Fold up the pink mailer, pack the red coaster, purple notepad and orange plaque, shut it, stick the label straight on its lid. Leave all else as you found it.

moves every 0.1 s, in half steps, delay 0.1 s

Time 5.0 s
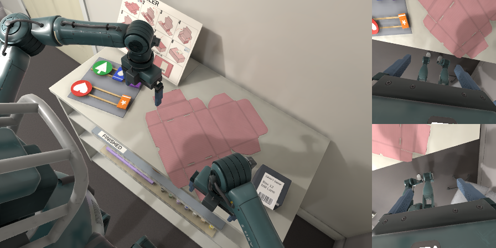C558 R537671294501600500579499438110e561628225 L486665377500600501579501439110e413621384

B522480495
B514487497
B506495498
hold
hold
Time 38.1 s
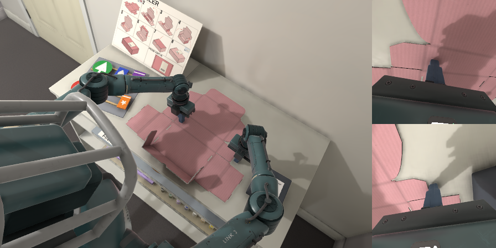C558 R577743356500600500578500437000e564663287 L519742401511599491577486438000e444670383

R502504502
hold
R500502502
R497502504
R493502507
R491502509
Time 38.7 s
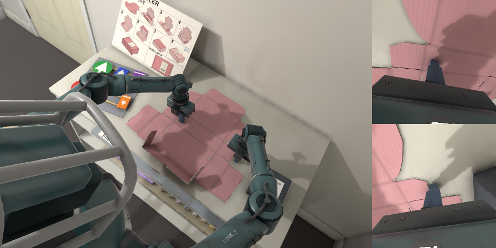C558 R576743357500600500578500438000e564663288 L519742401511599491577486438000e444670383

R493500507
R495494507
R495484505e504484500
R493476507e504480501
R491474509
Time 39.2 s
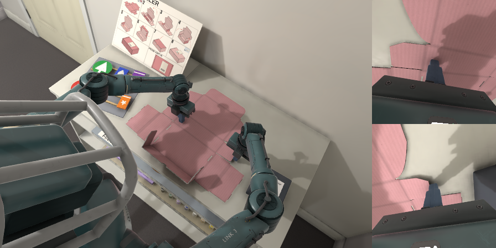C558 R575740357501600500578500438000e564661288 L519742401511599491577486438000e444670383

R487470512
R486470514
R480470517
R478474519
R474478521
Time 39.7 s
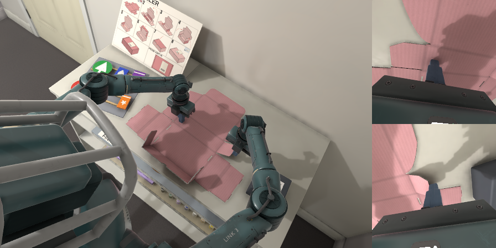C558 R573732359501600500578500437000e564657288 L519742401511599491577486438000e444670383

R471484524
R463490529506500501500
R458500534512500502500 L500516500
R456510536514500502500
R462510533516500502500e498500502
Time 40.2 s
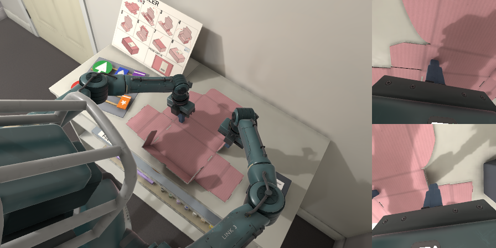C558 R564728366500600506578504437000e563655291 L519742401511599491577486438000e444670383

R464514531516500502500
R464518531514500502500
R463528529514500502500
R469534528514500500500
R476544521
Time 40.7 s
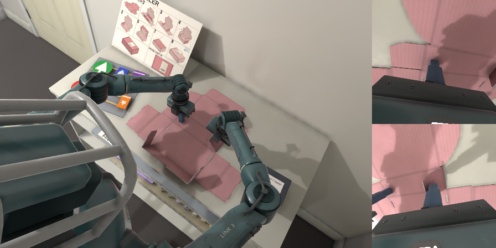C558 R554733374499598520578514439000e561658292 L519742401511599491577486438000e444670383

R484546516504500500500
R493532509
R496510502500498500500
R496492497498484500500
R491478491498470498500
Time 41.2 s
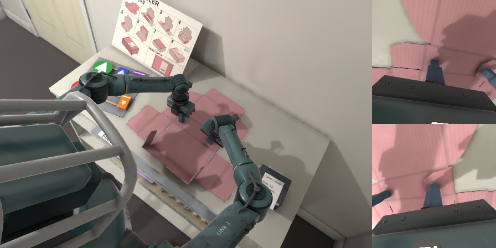C558 R550740377499597523579515441000e559663294 L519742401511599491577486438000e444670383

R488470487500466496500e515474490
R486468486500464496500
R488472487498464496500
R486476488498464498540
R484482488500464498540
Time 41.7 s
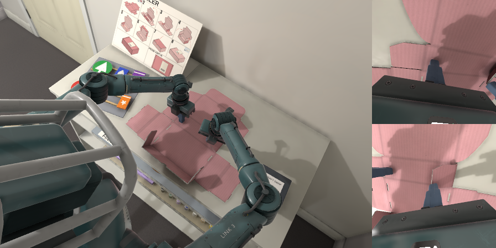C558 R547731373495598521595511470000e562658292 L519742401511599491577486438000e444670383

R486486488502466498540
R484492488502464498540
R483496490502464498540
R480502488504466498540e505498495
R478508489504466500540e505498493
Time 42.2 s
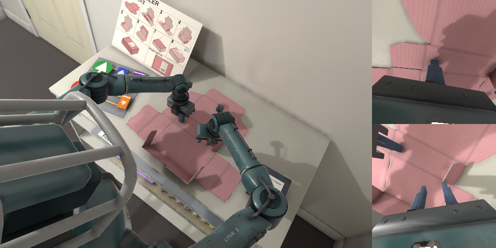C558 R542728370491597521600509504043e564656289 L519742401511599491577486438000e444670383

R478514489504464500533
R478516489506464499500
R477516491506466499500
R477516491506466499500 L500512502
R476516489504466500500 L495490505
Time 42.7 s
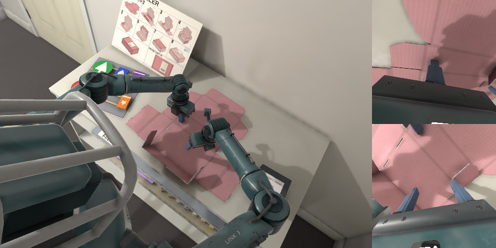C558 R535731366485596522593506537080e565658287 L519742401511599491577486438000e444670383

R478516489506464499500 L485470512502500502500
R476514487506464499500 L460468535505500505500
R476514485506466499500e500506498 L435484557507500509500e460480521
R476516487506466499500e500504500 L422498568509500511500e456484520
R478516489506466499500 L424504568509500511500e460490515
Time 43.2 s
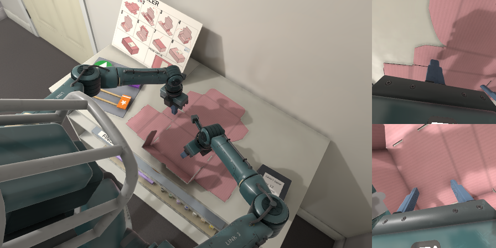C558 R529736363479596521575502566080e566661285 L509736411506600495578492438000e438666387

R483520490504474500500 L444514549507500509500e477498507
R489526493502482500500 L464522533505500505500
R494530497 L484530514
R498530500 L495532505500500502500
R500518500 L500520498
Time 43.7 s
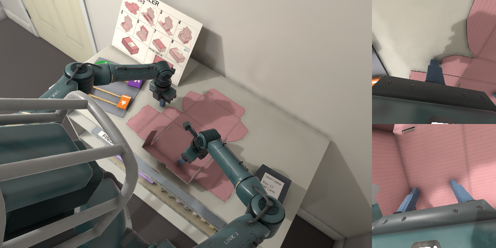C558 R525741361476595520562500578080e565664285 L497742420501600500578499437000e432666388

L500510500
hold
hold
L509506495
L517502490
L518502486
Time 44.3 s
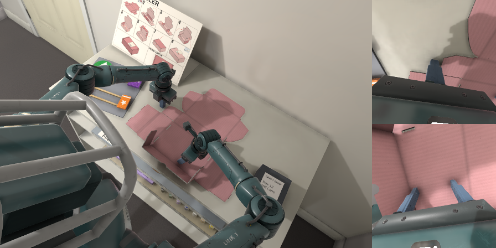C558 R525741361476595520562499578080e565664285 L498742420500600500578500437000e433667388

L511500493
L505492495
L505484495
L507476495
L509472493
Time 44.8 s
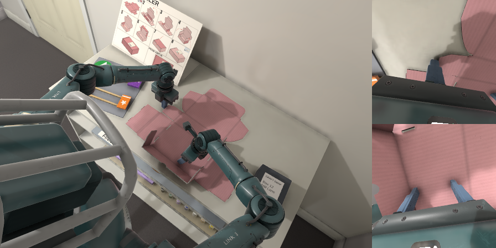C558 R525741361476595520562499578080e565664285 L500740419500600501578501437000e434666388

L513468490
L517468488
L520470485
L524472483
L526476479
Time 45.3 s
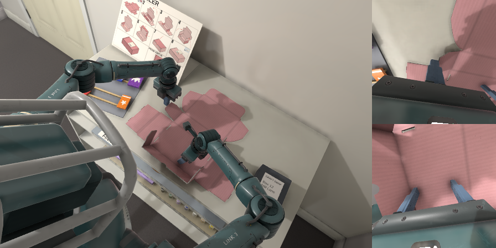C558 R525741361476595520562499578080e565664285 L502731416500600501578501438000e434663389

L529482476
L537490471499500492500e508490499
L542496468500500486500
L540502469502500486500
L540508469502500486500
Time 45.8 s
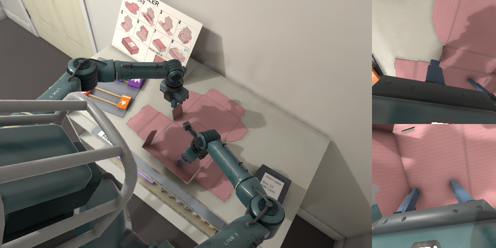C558 R525741361476595520562499578080e565664285 L511727409506600501578496438000e437660388

L540514469502500484500
L539520471502500484500
L535528473502500486500
L533534476500500486500
L526542483
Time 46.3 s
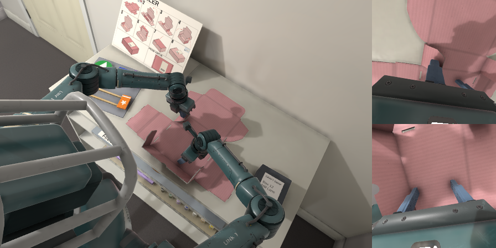C558 R525741361476595520562499578080e565664285 L521732401520598504577487437000e437665387

L519546488
L509532495
L504512500
hold
hold
L500476514514500496500e489478511
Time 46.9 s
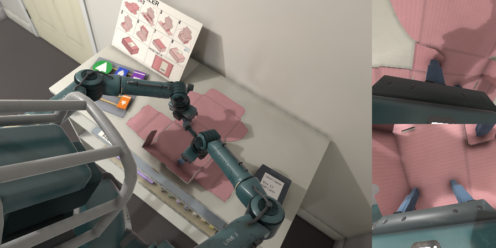C558 R525741361476595520562499578080e565664285 L524739399522597503576485437000e440669385

L498450531526498497500e484462516
L500442561530496500500e495462511
L504456580529496504500e514466502
L499492571517498504500e512488499
L490520548506498501500
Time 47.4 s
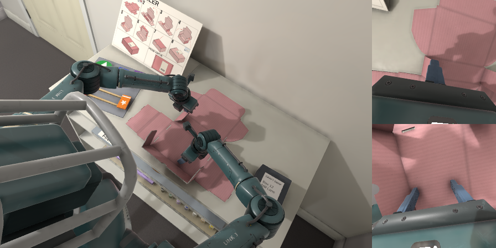C558 R525741361476595520562499578080e565664285 L524728412522594526578499437000e440661387

L482522518
L483504494500500500500
L486486484
L483476480
L481476474
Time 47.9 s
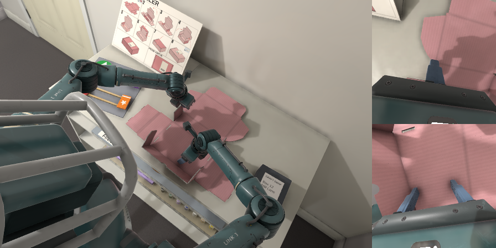C558 R525741361476595520562499578080e565664285 L521729414522594527578500437000e436662388

L478478470
L474486467
L471494465
L467502462
L469510460
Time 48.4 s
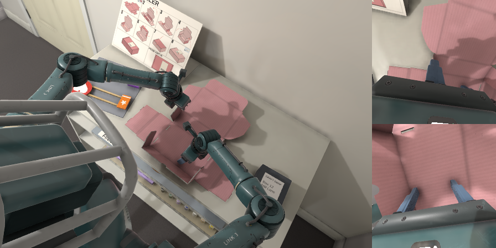C558 R525741361476595520562499578080e565664285 L515722407523593528578500437000e429658391

L469516462e482496504
L469522464e480502502
L472528467e482506502
L474532471e486512500
L479534476e490514499
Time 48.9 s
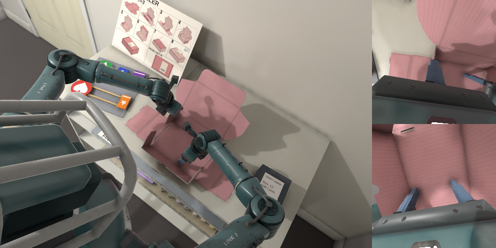C558 R525741361476595520562499578080e565665285 L508721398523593528578499437000e422657392

R500514500 L484536484
R500494498 L489534491
R503468496496502499500 L494532499
R511434491493500491500
R515416478488500485500
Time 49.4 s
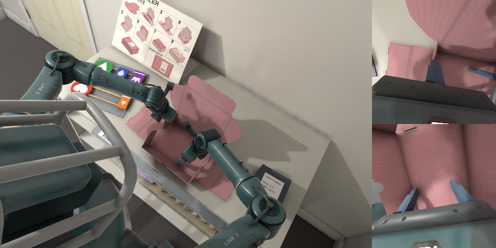C558 R525738360477595519563500578080e566663285 L504725393522594527578500437000e420659392

R521422457484500482500e513434492
R526440434481500480500e516436482
R528468416483500478500
R529490412483500480500
R525518440488500487500
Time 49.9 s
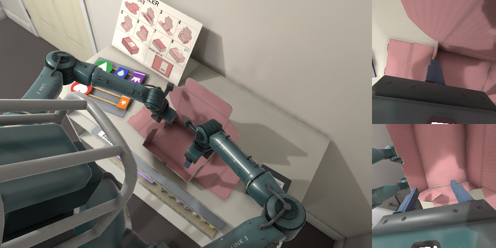C558 R531720346494600506562499578080e570647280 L504726393522594527578499437000e420659392

R519538475493500493500
R512532499
R509514509
R512502517
R515498522
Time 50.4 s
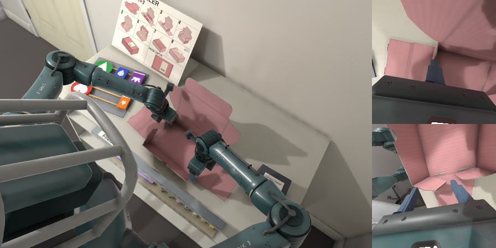C558 R535726339500600500562500578080e571648278 L504726393522594527578500437000e420659392

R517498524
R517500524
R519504524
R519508524
R517510524e492500515
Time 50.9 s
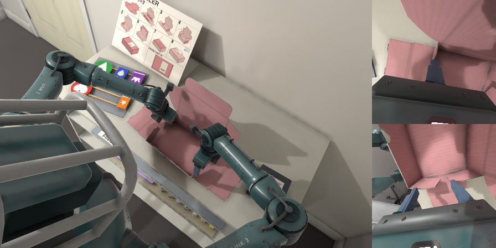C558 R540725345500600500562500578080e570649281 L504726393522594527578500437000e420659392

R515514522
R510518513
R504522503 L500514502498500502500
R504522501
hold
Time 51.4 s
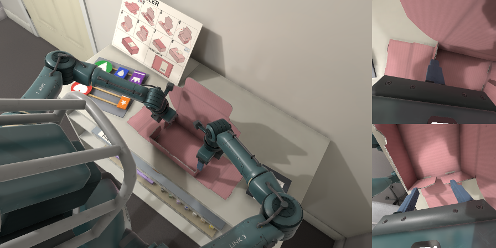C558 R543726348500600500562500578079e569649283 L504726394522594527578500437000e420659392

hold
L489494507497500504500
R504522501500500500492 L474476517493500507500
L448480537485500510500
R502522500 L424502550480500515500
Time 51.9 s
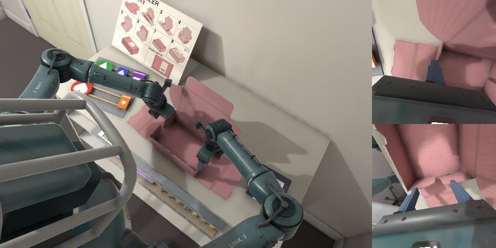C558 R543726349500600501562499578074e569649282 L500722396519595524578500437000e418657393

L412526555480500517500
L414544551482502516500
L416554553482500516500e463508497
L422552550482500514500e469508496
L438548540485500512500e483514496
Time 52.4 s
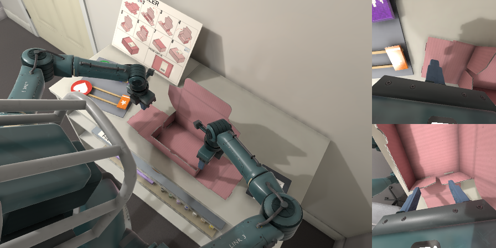C558 R543726349500600501562499578071e569650282 L476732410505600506578500437000e404658392

L463544525491500507500e494512497
L485542512
L496538502
L500524502500500502500
hold
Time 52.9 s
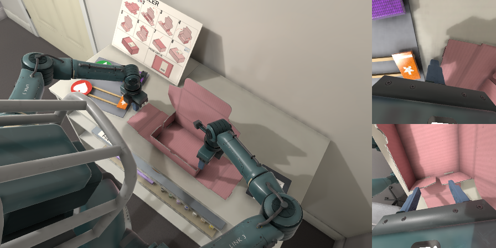C558 R543726349500600501562499578071e569650282 L469742414500600500578500437000e402661392

hold
R500520498498500500497 L510504497
R500520496 L515502492
L517502490
L513500490
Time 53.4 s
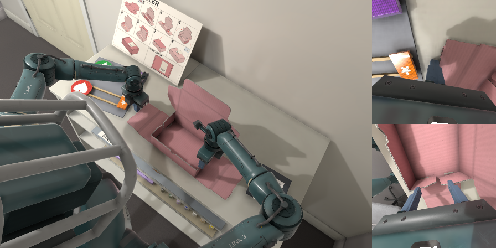C558 R543726349500600501562499578067e569650282 L470742413500600500578501437000e403662392

R500518496 L507490495498500498500
L509480495495500495500
L511472493490500487500
L513468490483500480500
L517470488481500476500
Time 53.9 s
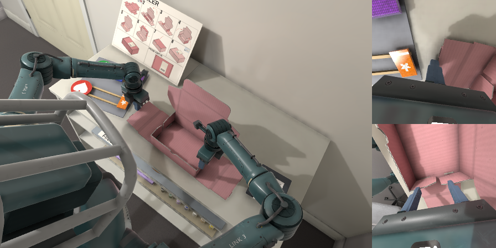C558 R543726349500600501562499578067e569650282 L471738413505600496578493438000e402661392

L522474485479500474500
L526478481479502474500
L530482478483500476500
L535490473488500485500
L537494471495500495540
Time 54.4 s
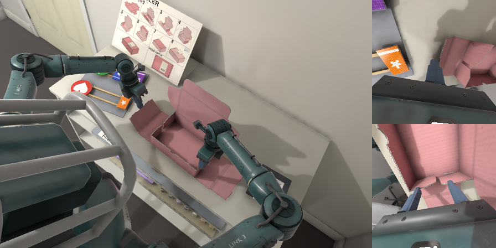C558 R543726349500600501562499578067e569650282 L476731409526595480574468441000e395661390

L533482478507500495540
L530468484519498494540e494478503
L532458484526496495540
L540452479530494496540
L549456472532494500540
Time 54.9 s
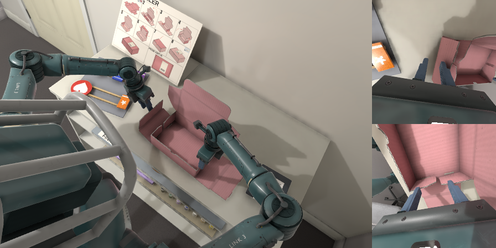C558 R543726349500600501562499578067e569650282 L484724403530595494574473438035e396658391

L556464467534494502500
L558480465532496502500
L560494462532496502500
L554512465532494500500
L549526470530494498500e568510499
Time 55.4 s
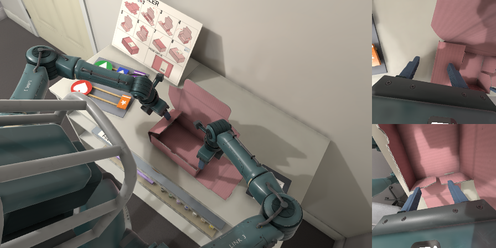C558 R543726349500600501562499578067e569650282 L499717393528593525577494436070e408655393

R500514498 L536536481525498493500
R498510498 L527540489521500487500
R498508498 L514542498518500486500
L502540504518500486460
L497540506511500491460
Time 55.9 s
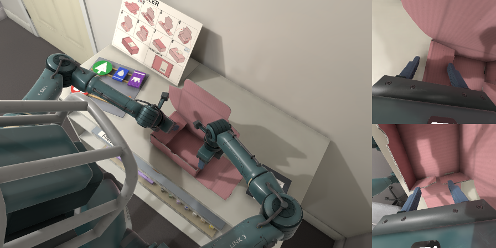C558 R543726349500600501562499578068e569650282 L506727390538580547578500437064e419663392

L497540506504500498460
L495536507500500502460
L491528507498500502462
L491520507
L491516509500500500500
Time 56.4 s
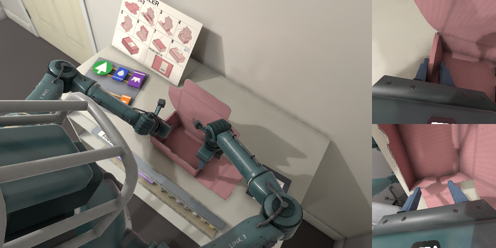C558 R543726349500600501562499578068e569650282 L505735391539579548578500437024e418667391

L493512507
L495512505
R500510500 L496508502
L496502502
L496498502
L498494502e500488502
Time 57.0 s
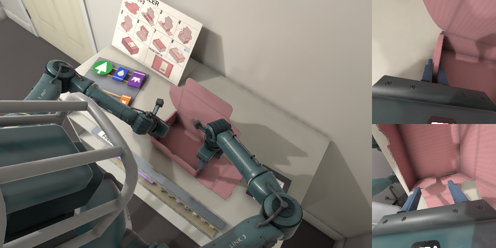C558 R543726349500600500562500578068e569650283 L503735392539578548578500437009e416668391

hold
hold
L500498502
hold
R500510498500500500497 L500500502
R500512498500500500496 L500506502
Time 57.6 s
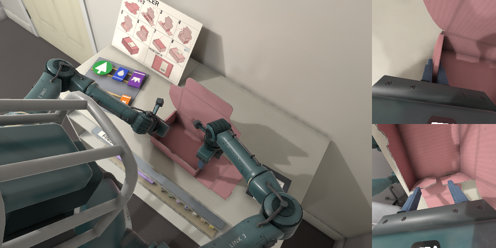C558 R543726349500600500562500578068e569650283 L503734392539578549578501437009e416666391

L500512500
L500522500
R502512498 L500534500
L500550500
R502512498498500498500 L498558500
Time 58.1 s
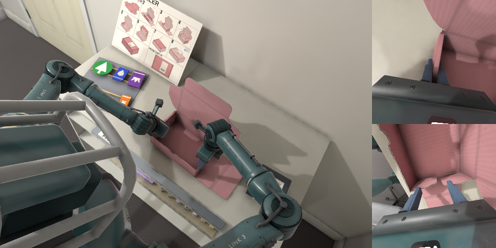C558 R542726349499600501562500578064e569650283 L503736392539578549578500437010e416668391

L498548498
R502512500
R502504504500500500500 L502504504500500500500
hold
hold
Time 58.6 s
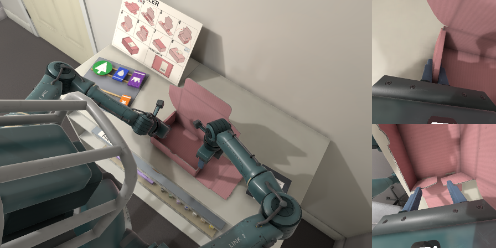C558 R543726349499600500563501578063e568650283 L503738393538580547578501437010e416669390

L502502502
R500504500500500500500
L502504502
L502512502
L502520502504500498507
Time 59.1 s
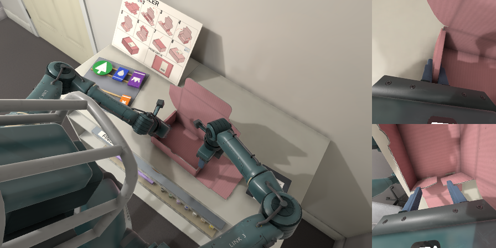C558 R543726349499600500563500578063e568650283 L504738393538579547578500437009e416669390

L502526502
L500532502
L500532502
L499534504
L499534504
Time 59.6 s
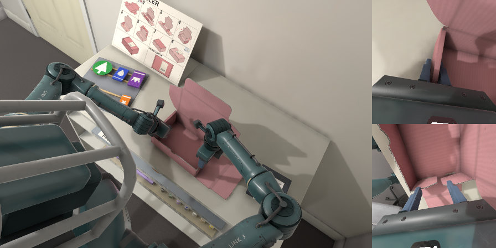C558 R542726349500600500563500578063e568650283 L504738392539580547577499437016e416669390

L499532504
L500522504
L500514504
hold
L500514504
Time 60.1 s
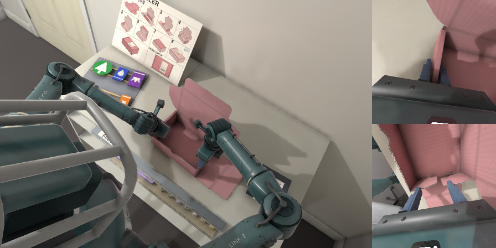C558 R542726349499600500563500578064e568650283 L504738392538580546577500437016e416669390

hold
hold
R507492493500510498460
R512482484500520498460
R521486475500528500460
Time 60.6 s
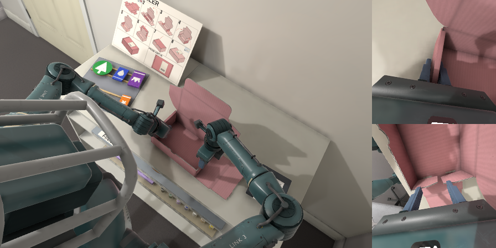C558 R543725348500600500567500575057e569650282 L504738393539579547577500437016e416669390

R528498466500534500460
R533506462500538500460
R533506462498538500466
R531508462498538500500
R530508464500536500500e515492462
